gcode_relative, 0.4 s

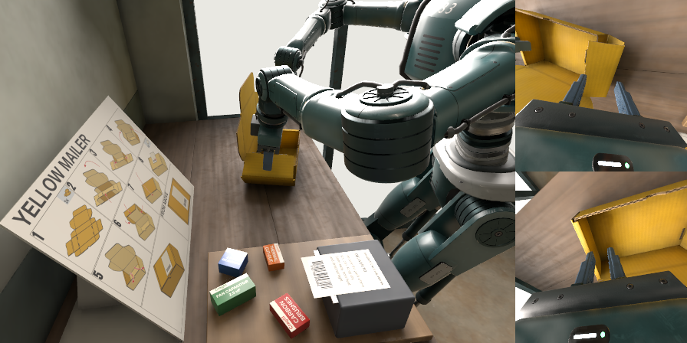R 459 -88 896, 12 0 -99, -4 100 0, 24. L 443 140 929, 13 -33 -94, -5 94 -34, 52. Base. Camera 314 782 1296, 20 -82 -53, -97 -22 -3

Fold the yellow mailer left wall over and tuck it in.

T1 G91 G1 X0.0 Y0.0 Z0.0 A0.0 B0.0 C0.0 S24.0
T2 G91 G1 X-0.9 Y25.4 Z-6.8 A-8.3 B-0.4 C0.0 S51.8
